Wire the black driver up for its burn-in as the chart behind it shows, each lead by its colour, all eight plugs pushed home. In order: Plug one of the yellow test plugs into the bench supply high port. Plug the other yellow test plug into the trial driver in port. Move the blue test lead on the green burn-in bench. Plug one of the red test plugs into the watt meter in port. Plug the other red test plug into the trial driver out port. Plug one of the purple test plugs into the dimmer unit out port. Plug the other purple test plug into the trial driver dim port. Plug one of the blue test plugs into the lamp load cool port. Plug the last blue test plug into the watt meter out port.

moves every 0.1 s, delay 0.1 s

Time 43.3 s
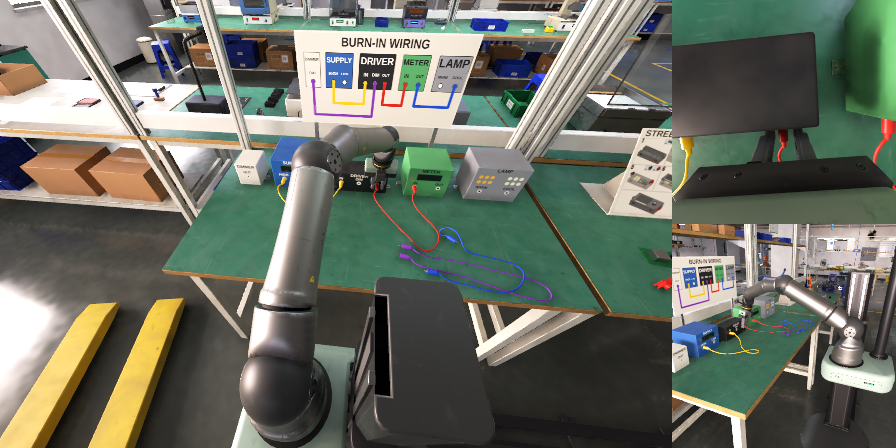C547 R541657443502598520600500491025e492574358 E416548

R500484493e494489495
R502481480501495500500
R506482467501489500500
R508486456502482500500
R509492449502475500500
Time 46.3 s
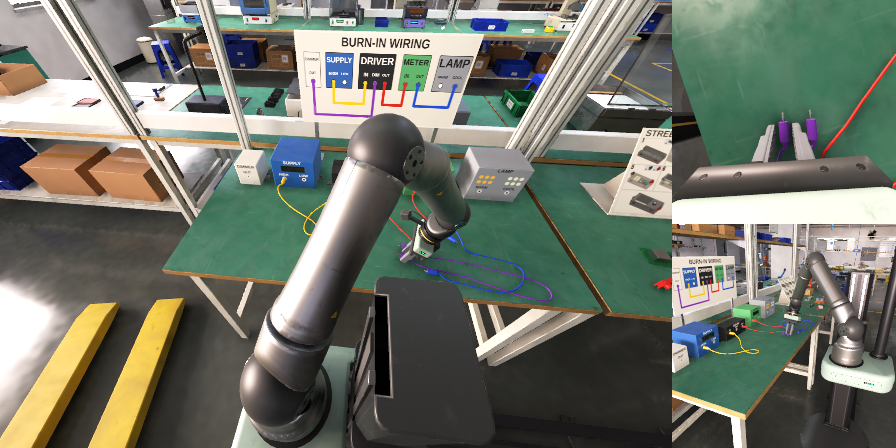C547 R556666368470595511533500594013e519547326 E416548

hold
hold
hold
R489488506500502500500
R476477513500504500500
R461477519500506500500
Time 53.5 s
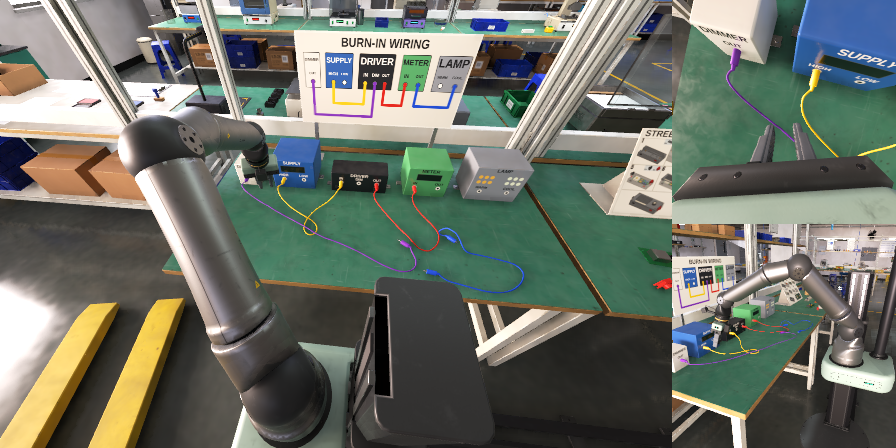C547 R441644426493596526596500527026e444548329 E416548

R504500497
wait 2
R500500500
hold
B494500500
B483500500
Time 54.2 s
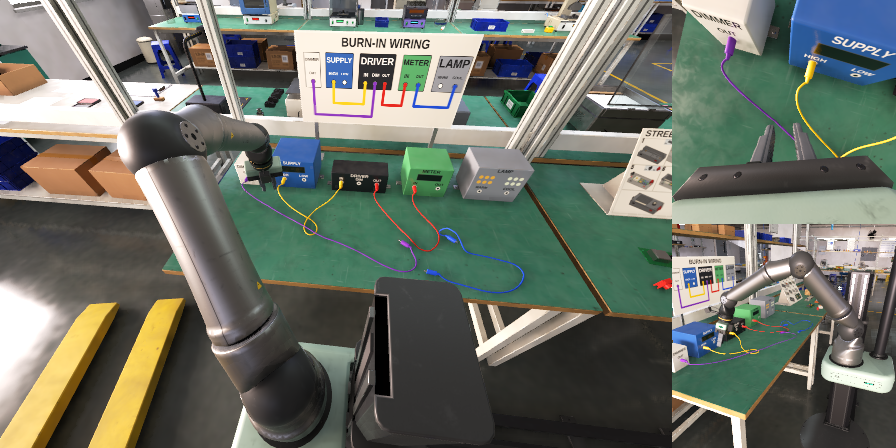C547 R442644425493596526596499527026e445548329 E416548

B470500500
B459500500
B450500500
B444500500
B440500500
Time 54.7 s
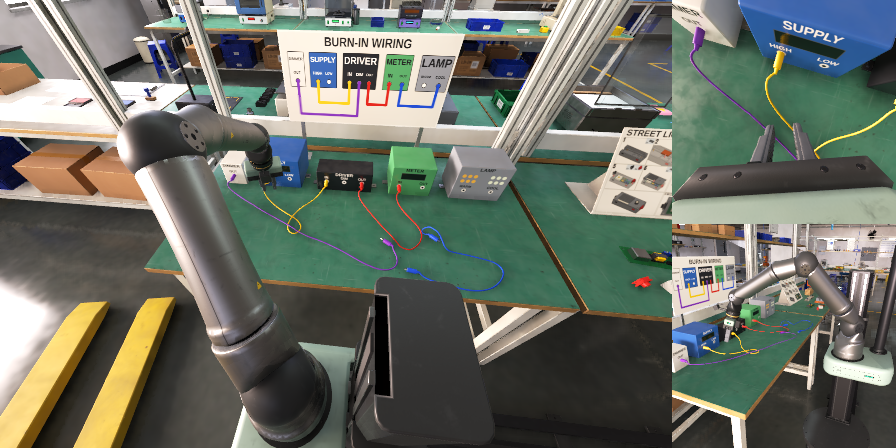C547 R442644425493596526596499527026e448548328 E416548

B438500500
B438500500
B441500500
B447500500
B455500500
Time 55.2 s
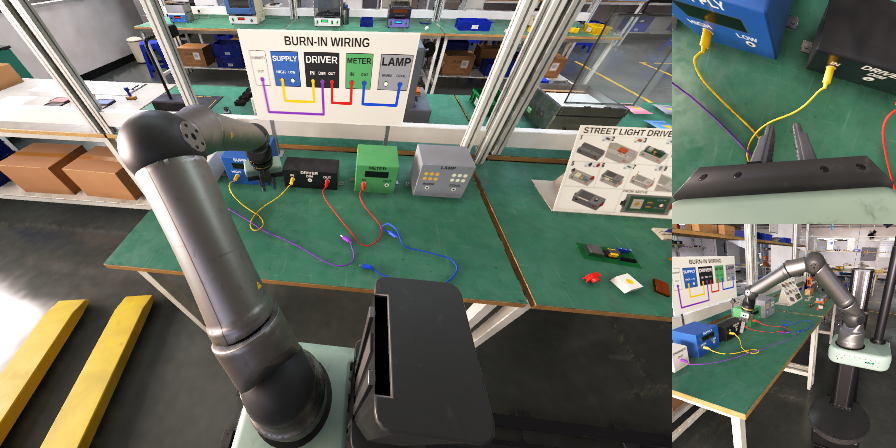C547 R442644425493596526596500527026e447548328 E416548

B464500500
B475500500
B487500500
hold
hold
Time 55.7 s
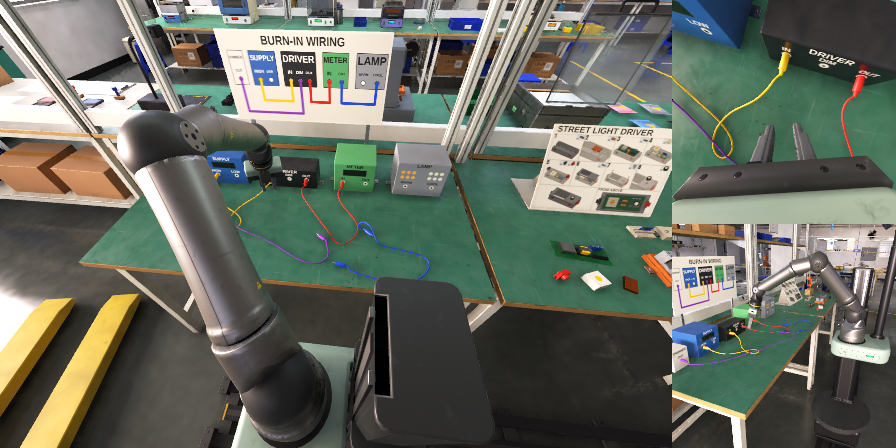C547 R442644425493596526596500527026e444548329 E416548

hold
hold
hold
R512500490500497500500
R525501480499493500500
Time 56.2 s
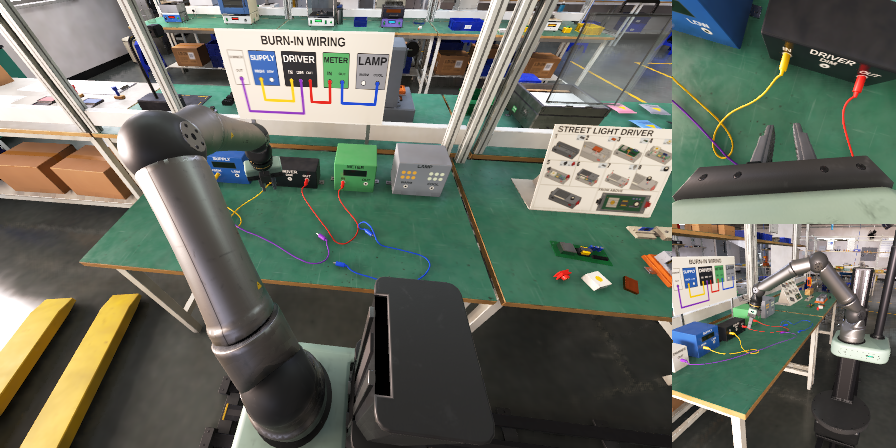C547 R445644423493596526596499529026e446546328 E416548

R535500472499490500500
R540502468498487500500
R543502465498484499500
R543503465498483499500
R543504464498483499500
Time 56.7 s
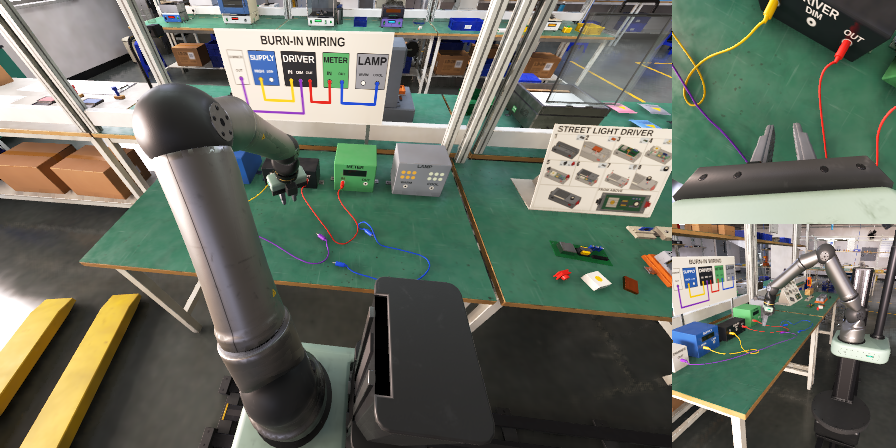C547 R466645406487597520585500553026e462536321 E416548

R544506465498483499500
R542509466498484499500
R539512469498487499500
R529515477499491499500
R518516485499495499500
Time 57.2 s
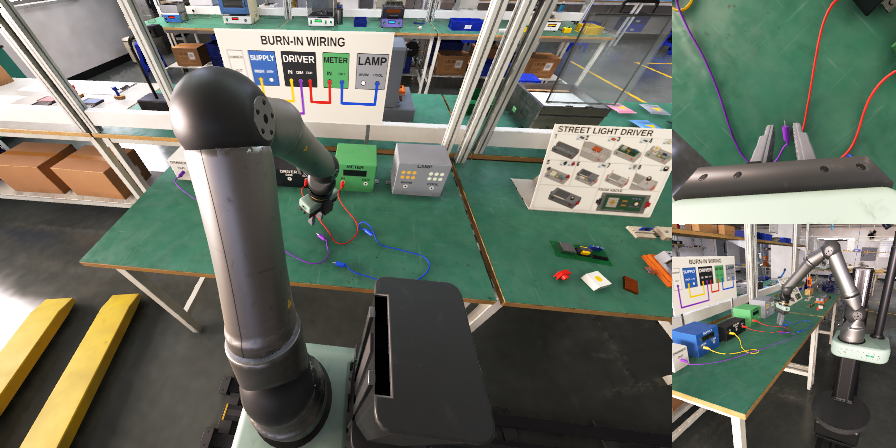C547 R488651389484598514568500574026e475532318 E416548

R508510493
hold
R500500500
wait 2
R500511500
R500522500
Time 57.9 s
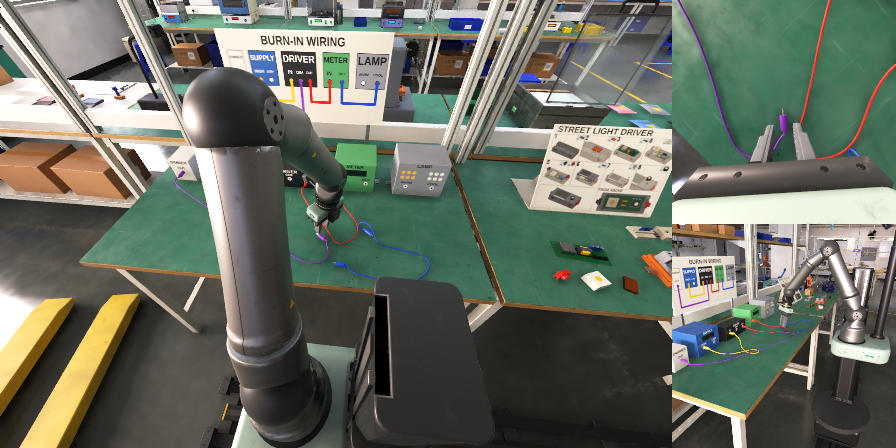C547 R490654387485598514566500575026e476533320 E416548

R500524500
R500521500
R500516500
R500511500
hold
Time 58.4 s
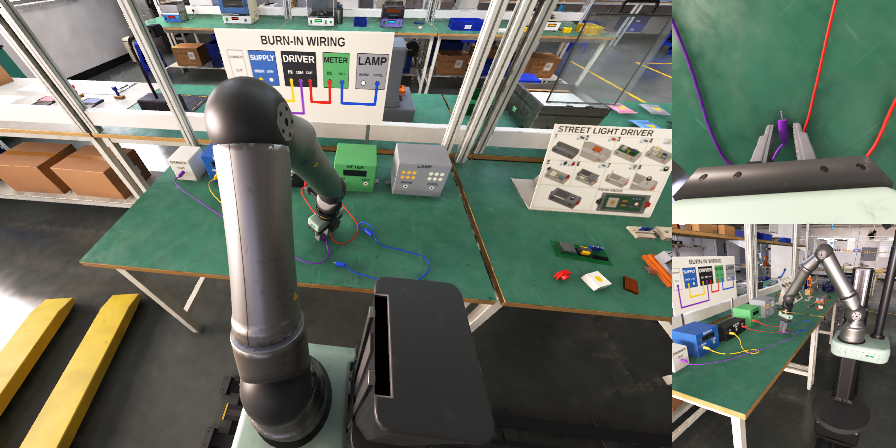C547 R490665387485598513566500575026e477538327 E416548

R500502500500500500474
R500500500
hold
hold
hold
